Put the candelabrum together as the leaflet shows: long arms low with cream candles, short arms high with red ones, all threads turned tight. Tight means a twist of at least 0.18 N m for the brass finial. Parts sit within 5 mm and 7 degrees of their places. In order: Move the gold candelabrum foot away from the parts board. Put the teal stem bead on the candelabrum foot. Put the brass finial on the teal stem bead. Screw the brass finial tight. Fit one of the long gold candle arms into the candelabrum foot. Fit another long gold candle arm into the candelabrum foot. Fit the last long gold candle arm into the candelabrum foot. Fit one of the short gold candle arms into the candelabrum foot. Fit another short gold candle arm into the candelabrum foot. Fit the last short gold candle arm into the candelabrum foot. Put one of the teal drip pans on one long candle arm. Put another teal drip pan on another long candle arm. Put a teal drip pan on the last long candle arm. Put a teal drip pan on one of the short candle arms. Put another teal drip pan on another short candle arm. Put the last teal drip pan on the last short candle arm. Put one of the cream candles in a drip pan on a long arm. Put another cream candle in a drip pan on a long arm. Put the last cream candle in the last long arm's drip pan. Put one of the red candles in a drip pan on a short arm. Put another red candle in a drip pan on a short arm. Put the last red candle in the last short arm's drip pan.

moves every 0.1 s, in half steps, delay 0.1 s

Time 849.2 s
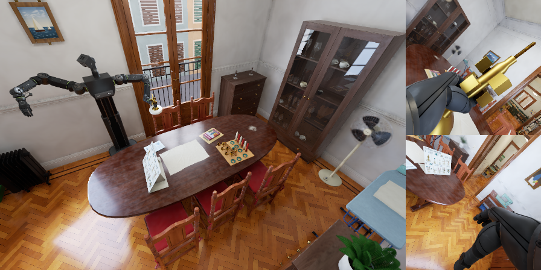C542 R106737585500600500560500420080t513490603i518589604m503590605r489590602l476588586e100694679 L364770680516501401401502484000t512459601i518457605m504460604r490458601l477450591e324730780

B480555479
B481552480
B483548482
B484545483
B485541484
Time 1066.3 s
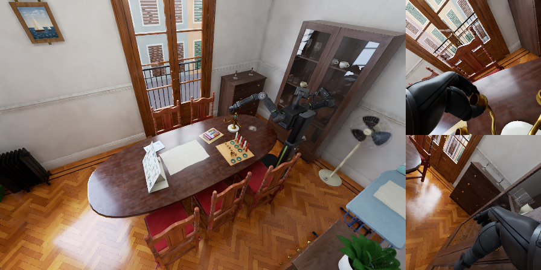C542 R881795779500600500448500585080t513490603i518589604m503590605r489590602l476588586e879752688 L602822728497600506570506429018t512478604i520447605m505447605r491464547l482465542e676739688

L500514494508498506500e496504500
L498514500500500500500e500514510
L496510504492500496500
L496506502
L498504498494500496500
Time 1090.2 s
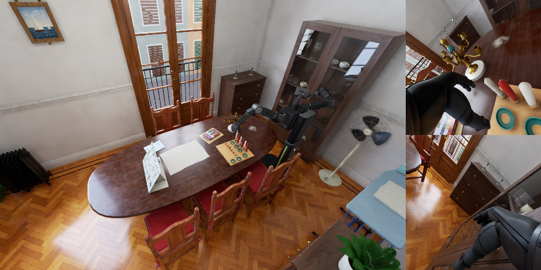C542 R881794779500600500448500585080t513490603i518589604m503590605r489590602l476588586e879752688 L601843637501600500485501401068t513501605i520421606m505421605r491467556l482467550e646751631

L494624490
L498600496
L500572498
L500540500
L500518500
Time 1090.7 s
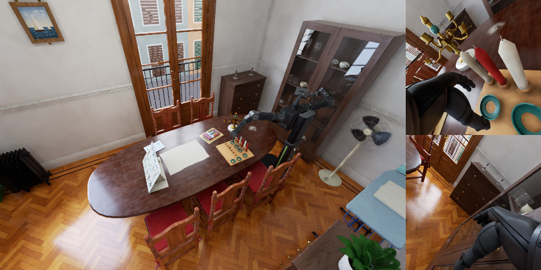C542 R881794779500600500448500585080t513490603i518589604m503590605r489590602l476588586e879752688 L600863636501600500486500401068t513501605i520421606m505421605r491467556l482467550e642766627

hold
hold
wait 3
L502500502
L502500504
hold
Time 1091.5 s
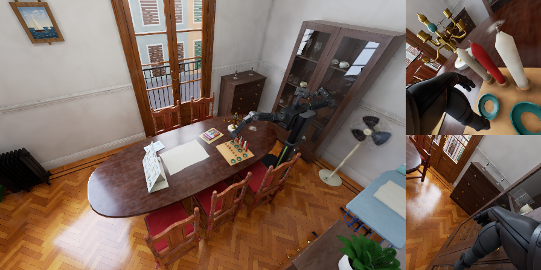C542 R881794779500600500448500585080t513490603i518589604m503590605r489590602l476588586e879752688 L600864636500600500486500401068t513501605i520421606m505421605r491467556l482467550e642767627

hold
hold
hold
L500514498
L502530496e494530504
L502542496e493542532
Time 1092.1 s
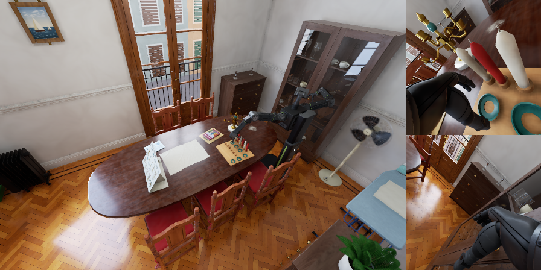C542 R881795779500600500448500585080t513490603i518589604m503590605r489590602l476588586e879752688 L600866636500600500486500401068t513501605i520421606m505421605r491467556l482467550e641769628

L502546498e490554552
L500542500e492556556
L502538500e494552546
L502524500e499538530
hold
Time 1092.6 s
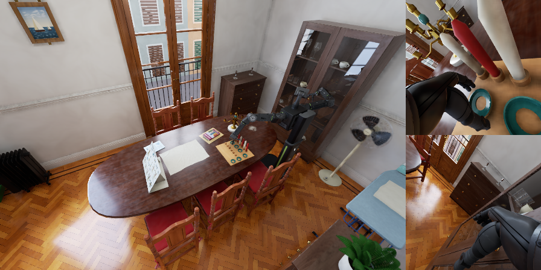C542 R881795779500600500448500585080t513490603i518589604m503590605r489590602l476588586e879752688 L600874636500600500486500401068t513501605i520421606m505421605r491467556l482467550e640779637

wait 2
L502500498
Lt500498500i500501500m500503500
Lt500496500i500503500m500505500
Lt500496500m500505500
Lt500496500i500503500m500505500
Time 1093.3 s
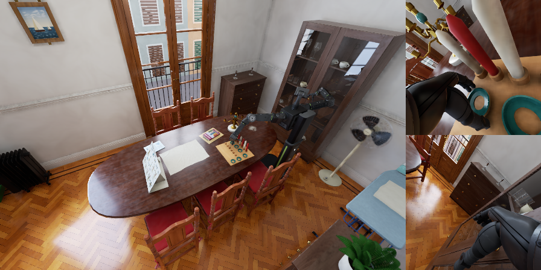C542 R881794779500600500448500585080t513490603i518589604m503590605r489590602l476588586e879752688 L600875636500600500486500401062t513498605i520423606m505424605r491467556l482467550e640780638

Lt500496500i500503500m500505500
Lt500496500i500503500m500505500
Lt500496500i500503500m500505500
Lt500501500i500503500m501500500
Li500503500
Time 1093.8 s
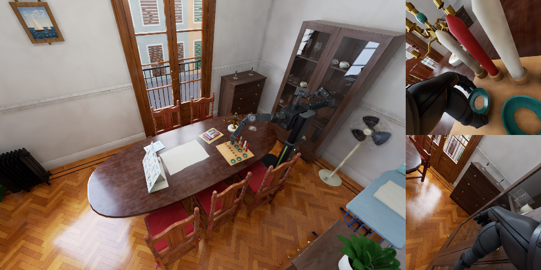C542 R881794779500600500448500585080t513490603i518589604m503590605r489590602l476588586e879752688 L600875636500600500486500401054t513495605i520427606m505429606r491467556l482467550e640780638

Li500503500
Li500504500
Li500499500m499501500
Lt500494500i500501499m499503499r500499499
Lt500487500i500503500m499506499r500500498l501499498
Lt500484499i499507499m500508498r500500497
